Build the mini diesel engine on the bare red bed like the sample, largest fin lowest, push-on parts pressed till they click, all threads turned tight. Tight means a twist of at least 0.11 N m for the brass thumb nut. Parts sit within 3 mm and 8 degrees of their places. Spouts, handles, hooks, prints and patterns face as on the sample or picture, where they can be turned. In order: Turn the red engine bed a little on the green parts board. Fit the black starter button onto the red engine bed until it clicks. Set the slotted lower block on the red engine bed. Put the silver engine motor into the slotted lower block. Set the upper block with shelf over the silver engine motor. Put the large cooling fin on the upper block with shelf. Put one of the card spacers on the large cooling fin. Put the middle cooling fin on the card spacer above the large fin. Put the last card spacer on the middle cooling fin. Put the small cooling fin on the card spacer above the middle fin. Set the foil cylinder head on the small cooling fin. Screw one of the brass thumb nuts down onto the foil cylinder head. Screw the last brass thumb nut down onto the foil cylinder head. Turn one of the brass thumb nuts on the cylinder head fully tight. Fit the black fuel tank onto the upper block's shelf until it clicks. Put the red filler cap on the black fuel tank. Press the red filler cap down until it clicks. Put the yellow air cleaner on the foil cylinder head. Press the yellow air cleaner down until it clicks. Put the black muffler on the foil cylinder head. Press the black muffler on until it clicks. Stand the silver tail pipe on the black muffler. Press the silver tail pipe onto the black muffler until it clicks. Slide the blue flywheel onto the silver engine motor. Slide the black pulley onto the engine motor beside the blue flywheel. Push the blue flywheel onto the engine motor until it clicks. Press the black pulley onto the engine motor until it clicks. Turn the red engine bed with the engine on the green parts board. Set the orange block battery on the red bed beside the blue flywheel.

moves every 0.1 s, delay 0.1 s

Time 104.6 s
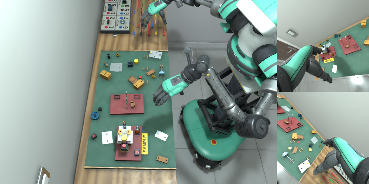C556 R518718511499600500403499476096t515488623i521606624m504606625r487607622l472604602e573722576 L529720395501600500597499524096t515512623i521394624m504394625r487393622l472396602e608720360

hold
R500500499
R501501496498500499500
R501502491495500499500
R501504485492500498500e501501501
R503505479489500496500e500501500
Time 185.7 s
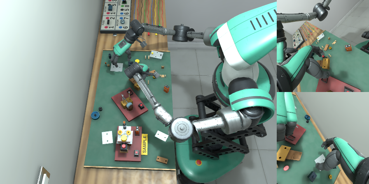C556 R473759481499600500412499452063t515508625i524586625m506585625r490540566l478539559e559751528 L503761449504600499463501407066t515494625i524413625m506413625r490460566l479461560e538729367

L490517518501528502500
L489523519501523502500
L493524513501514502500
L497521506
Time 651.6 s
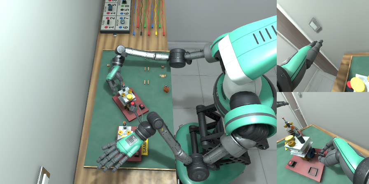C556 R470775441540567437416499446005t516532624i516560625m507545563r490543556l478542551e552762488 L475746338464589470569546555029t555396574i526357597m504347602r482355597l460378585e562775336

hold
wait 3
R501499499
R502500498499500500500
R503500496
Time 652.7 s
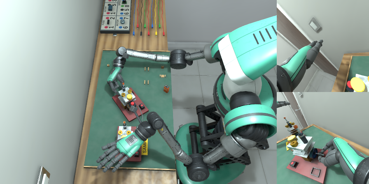C556 R472774439540566437416499446005t516532624i516560625m507545563r490543556l478542551e553764487 L475746338464589470569546555029t555396574i526357597m504347602r482355597l460378585e562775336

R504500496
R503499496
R503499495
R503499495
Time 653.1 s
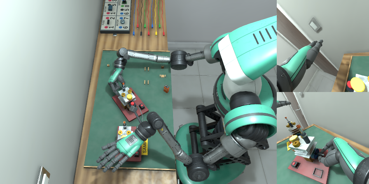C556 R473775437540567437416499446005t515532624i516560625m507545563r490543556l478542551e554765487 L475746338464589470569546555029t555396574i526357597m504347602r482355597l460378585e562775336

R504500495
R503499496
hold
hold
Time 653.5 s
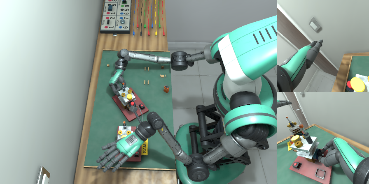C556 R474775435540567437416499446005t515532624i516560625m507545563r490543556l478542551e555766487 L475746338464589470569546555029t555396574i526357597m504347602r482355597l460378585e562775336

hold
Rt501509498i501492498
Rt500501500i500499500
Rt500499500i500501500
Rt500499500i500501500
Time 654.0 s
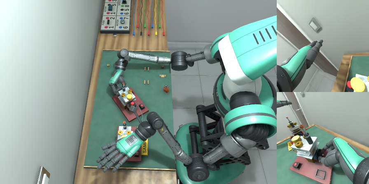C556 R474774435540566437416499446007t515531625i515561626m507545563r490543556l478542551e555766487 L475746338464589470569546555029t555396574i526357597m504347602r482355597l460378585e562775336

Rt501498499i500502499
Rt501498500i500502500
Ri500502500
Rt500499500i500502500m500500502r500499502l500499501
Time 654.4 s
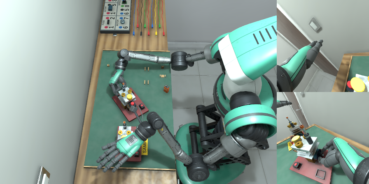C556 R474774435540566437416499446011t515529624i515564625m507545563r490543556l478542551e555766487 L475746338464589470569546555029t555396574i526357597m504347602r482355597l460378585e562775336

Rm500500504r500498506l501498505
Rm500497506r500498504l500499504
Rm500499507r500497504l501498504
Ri500501500m500501504r500498504l501499504
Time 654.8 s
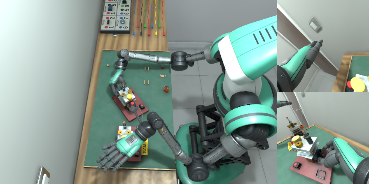C556 R474774435540566437416499446011t515528624i515565625m507543568r490541560l478540555e555766487 L475746338464589470569546555029t555396574i526357597m504347602r482355597l460378585e562775336

Rm500501504l501499504
hold
Rm499499503r500500502
Rl500500501
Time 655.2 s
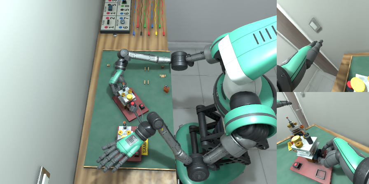C556 R474774435540566437416499446012t515528624i516566625m507544573r490539564l479539559e555766487 L475746338464589470569546555029t555396574i526357597m504347602r482355597l460378585e562775336

Rr500501501
Rr500501501
Li500502502
Lt502507505i495518517m500514512r500505505l500500501
Lt499519511i490549530m499561524r502533520l501514512
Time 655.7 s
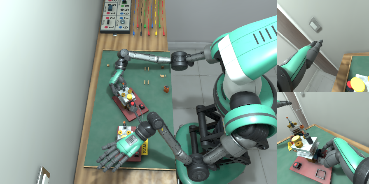C556 R474774435540566437416499446011t515528624i516566625m506543574r490540566l479539560e555766487 L475746338464589470569546555029t555396575i526358598m504347602r482355598l460378585e562775336

Lt490533513i491579526m501599498r505582513l507552518
Lt477542505i496575511m502588461r507596472l515579493
Lt472540496i500543500m501547453r506566452l515565465
Lt479528495m501512473r503523460l514530461
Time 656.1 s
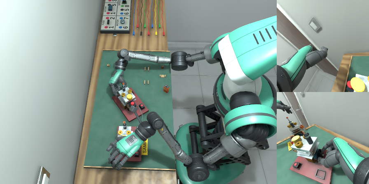C556 R474774435540566437416499446011t515528624i516566625m506543574r490540566l479539560e555766487 L475746338464589470569546555000t540433587i516441627m505452593r489452597l467448594e562775336

Lt487516497i500502500
Lt495505497i500503499m501501495r500501493l501501494
L502499502t497502498i500504499r500500495l500500496
L505495506t498501498i500504499m500500497
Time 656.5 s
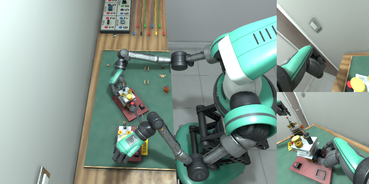C556 R474774435540566437416499446011t515528624i516566625m506543574r490540566l479539560e555766487 L475746338464589470569546555000t523455582i517449625m506456576r490460568l478462563e562775337

L511494514501500501500
L520499524505500502500l500500499
L527507533509501503500
L533513539514503506500
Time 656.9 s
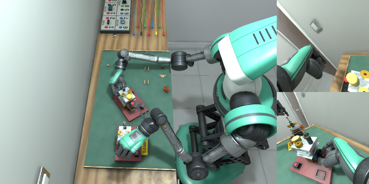C556 R474774435540566437416499446011t515528624i516566625m506543574r490540566l479539560e555766487 L481745345462589474568545557000t521456580i517452625m506456574r490460566l478462560e563777341

L535518542518503508500
L534521545520503508500
L529522547520503508500e537522518
L523523550520503509500e532515500
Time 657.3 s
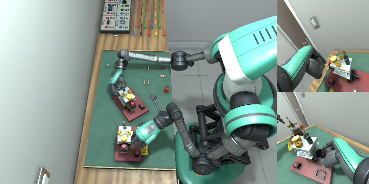C556 R474774435540566437416499446011t515528624i516566625m506543574r490540566l479539560e555766487 L494752364452588498566538565000t521456580i517452625m506456574r490460566l478462560e577788349

L516524551519503509500e525509488
L507525552519504509500e522508495
L499524552519504510500e517506497
L494524551518504510500e514505500
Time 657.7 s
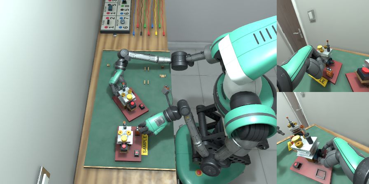C556 R474774435540567437416499446011t515528624i516566625m506543574r490540566l479539560e555766487 L499762386441577523565528571000t521456580i517452625m506456574r490460566l478462560e586791347

Rt500503500i500497500 L493524545516503509500e512504504
Rt501509498i501491498m500501498r500500498l500500498 L494522536512502506500e510503505
Rt499499500i499500500m500501500r500499500l501500500 L494521526507502504500e503500500
Rr500500501 L492522519e496498495
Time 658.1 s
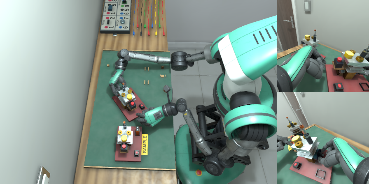C556 R474774435540567437416499446006t516532623i516562625m506544573r490540565l478539559e555766487 L496771403434564539564521574000t521456580i517452625m506456574r490460566l478462560e589792348

Rt499495501i499504501r500500501l500500501 L490524515501501501500e494498497
Rt500498501 L490519513e495499503
Ri500501500 L493512511e497500506
Ri500499500 L497504506e498500504
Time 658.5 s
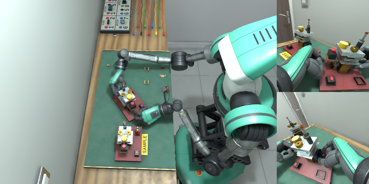C556 R474775435540566437416499446013t515527625i515566626m506544574r490540566l478539560e555766487 L492779410434563541565521573000t521456580i517452625m506456574r490460566l478462560e587792348

hold
hold
hold
hold
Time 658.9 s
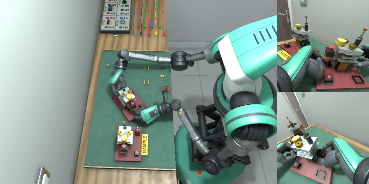C556 R474774435540566437416499446012t515528625i515566626m506544574r490540566l478539560e555766487 L492780411434563541565521573000t521456580i517452625m506456574r490460566l478462560e587792348

L500500500
L499501501
L498503502e495498498
L498503503501499500500e492497496
L498503503e491496495
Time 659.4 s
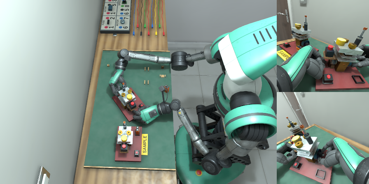C556 R474774435540566437416499446012t515528625i515566626m506544574r490540566l478539560e555766487 L491781411434563541564520574000t521456580i517452625m506456574r490460566l478462560e586791348

L498503504e493497497
L498502503
L498503503
L498503503
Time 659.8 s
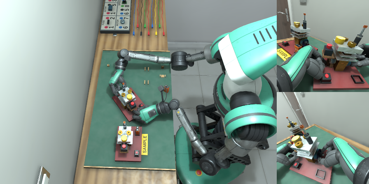C556 R474774435540566437416499446012t515528625i515566626m506544574r490540566l478539560e555766487 L490782413433563541564520574000t521456580i517452625m506456574r490460566l478462560e584790347

L498503504
L498503504
L501500499
hold
